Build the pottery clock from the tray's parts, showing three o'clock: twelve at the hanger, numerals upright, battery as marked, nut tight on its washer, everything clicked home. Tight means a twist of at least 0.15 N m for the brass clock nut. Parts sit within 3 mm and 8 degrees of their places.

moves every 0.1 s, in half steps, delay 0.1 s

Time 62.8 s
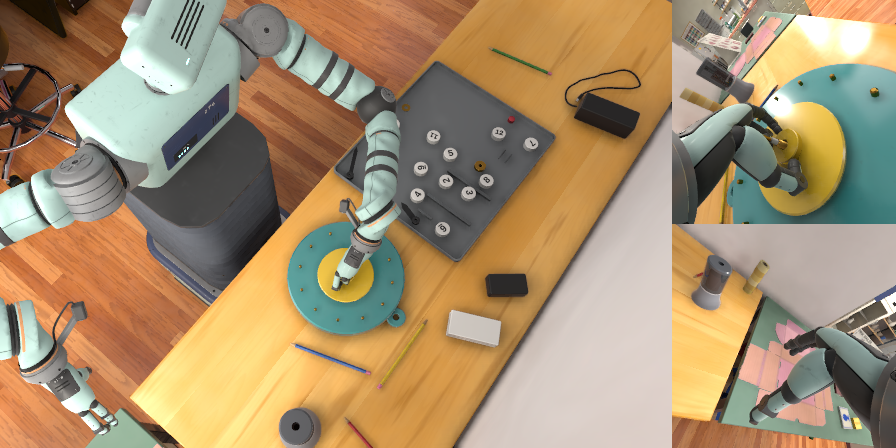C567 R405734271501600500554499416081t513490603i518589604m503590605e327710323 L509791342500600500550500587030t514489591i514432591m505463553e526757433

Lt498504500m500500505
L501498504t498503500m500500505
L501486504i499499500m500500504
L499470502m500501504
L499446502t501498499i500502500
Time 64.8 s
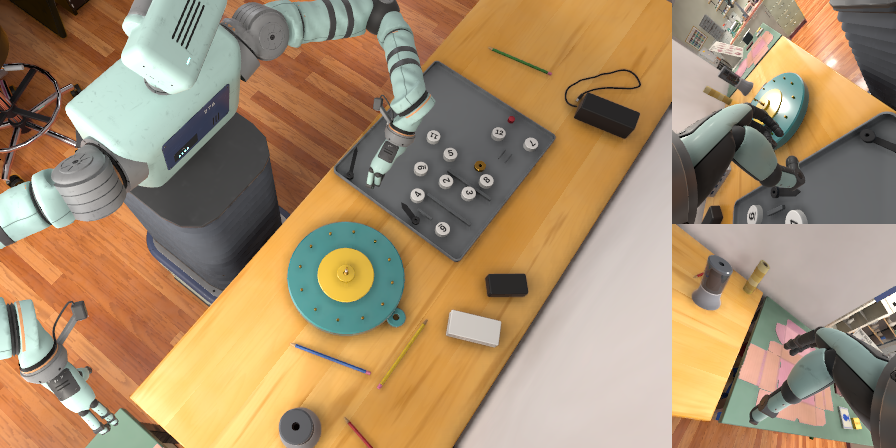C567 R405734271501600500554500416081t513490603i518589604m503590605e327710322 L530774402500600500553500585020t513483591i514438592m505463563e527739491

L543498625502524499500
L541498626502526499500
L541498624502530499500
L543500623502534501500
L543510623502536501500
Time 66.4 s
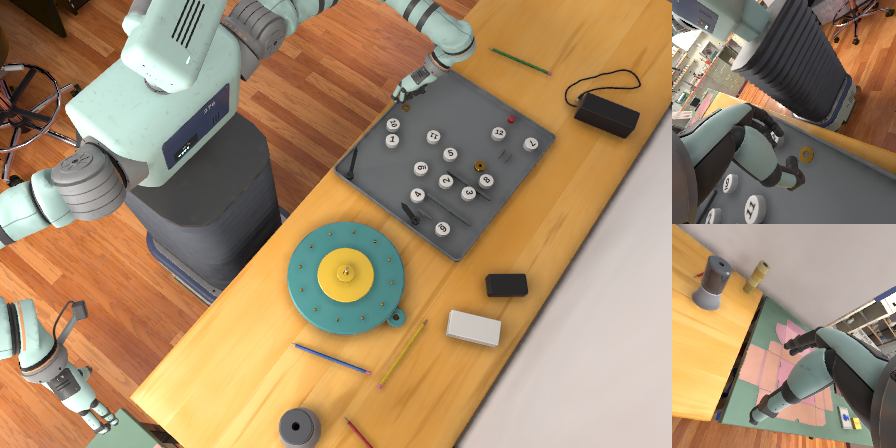C567 R405734271501600500554499416081t513490603i518589604m503590605e327709322 L550789460500600500589500546020t513483591i514438592m505463563e515731508

L498534501
L498544501
L499536502
L499524502501500498500
L498512501
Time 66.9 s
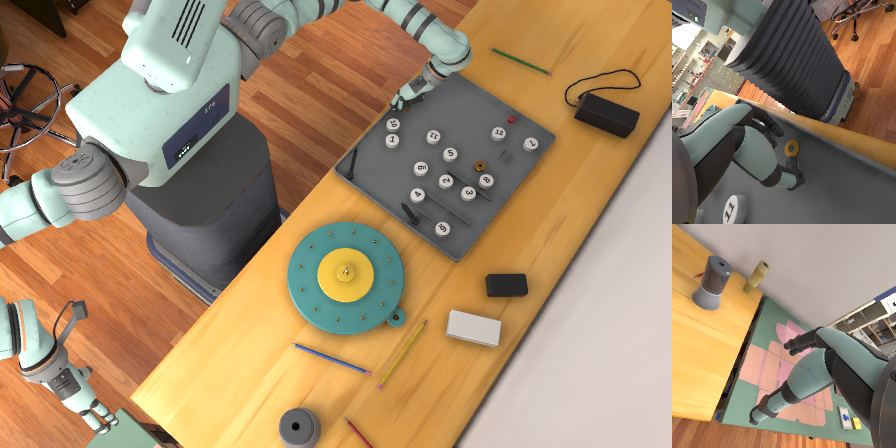C567 R405734271501600500554499416081t513490603i518589604m503590605e327709322 L550798460500600500589500545020t513483591i514438592m505463563e514739507

L498504501
hold
L501504502i499499501
Lt501497500i500502501
Lt501495500i500504501
hold
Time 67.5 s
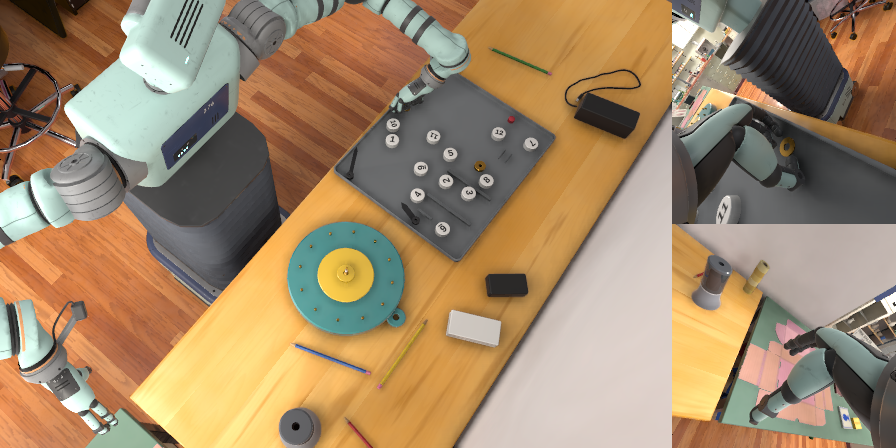C567 R404734271501600500554499416081t513490603i518589604m503590605e327709322 L550799460501600500589499545017t514481590i514439591m505463563e514739507

Li500504501
Li500504501
Lt500498500i500504501
Lt500498500i500504501
Lt500498500i500504501
Lt500497500i500504501
L501504504500500500500i500504501
Li500500501
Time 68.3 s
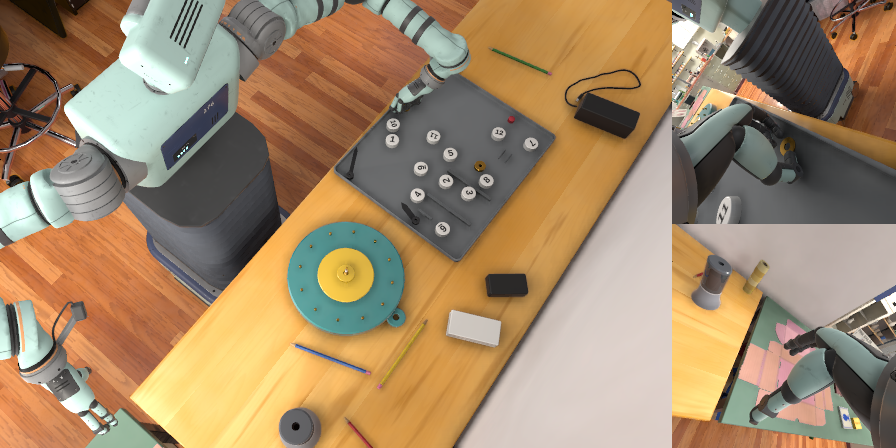C567 R404734271501600500554499416081t513490603i518589604m503590605e327709322 L550799459501600500589499545011t514476591i514442591m505464563e514739507

L503504503t500498500
hold
Lt500498500i500500501
Li500500501
Lt500498500
hold
Lt500501499i500502500
Lt500499499i500504500m500500498
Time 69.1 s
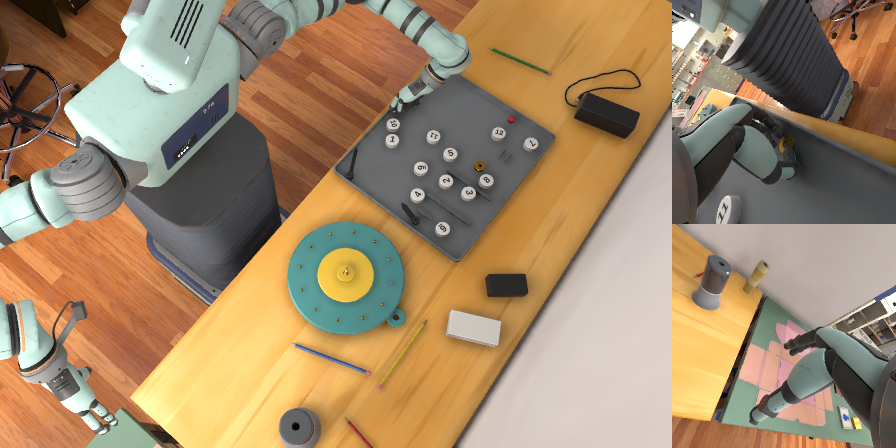C567 R405734271501600500554499416081t513490603i518589604m503590605e327709322 L550799460500600500589500545008t514473590i514442590m505463562e514739507

Lt501497498i501506499m500500497
hold
Lt500499499i500503500m500500497
Lm500500497
hold
Lt500499500m500500498
L501500504
L501496504
L501490502
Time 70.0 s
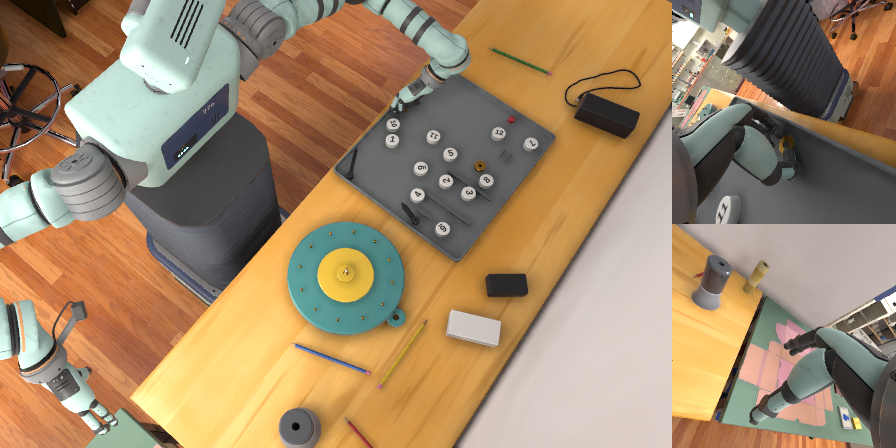C567 R405734271501600500554500416081t513490603i518589604m503590605e327709322 L550799460500600500589499545009t515474590i514443590m505463556e514739507

L499484502t500498499
L498476501t500496499i500503499
L498468499i501504499m500499499
L495458497m500499498e501480504
L491436482500498500500t500498499i500502499
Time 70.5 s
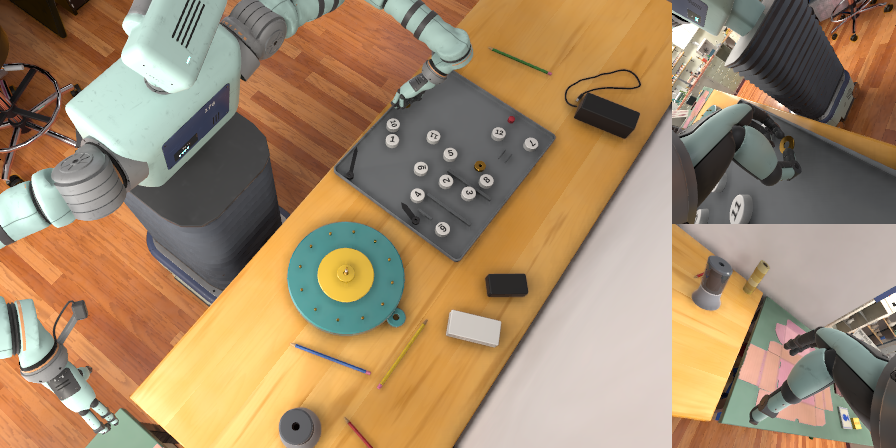C567 R405734271501600500554499416081t513490603i518589604m503590605e327709322 L550792459501600500589499545009t514474590i515443591m505463555e514734508

L484420459500496500500
L471426427500494500500
L462444401499492502500m500500501
L458470385499488502500t501497499i501503500m500501500
L456490379498484501500t501496498i501504499m500500499
